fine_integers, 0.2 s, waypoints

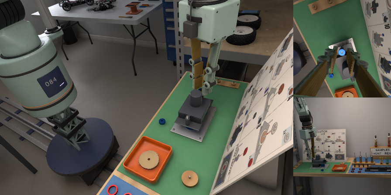R 855 91 102, 0 -4 -100, 89 -46 2, 29. Camera 998 -371 475, -48 60 -65, 84 51 -15
85478,9054,10233,26572,16132,-299,2860

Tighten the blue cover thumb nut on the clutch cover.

85416,9035,10436,23437,20543,-293,2863
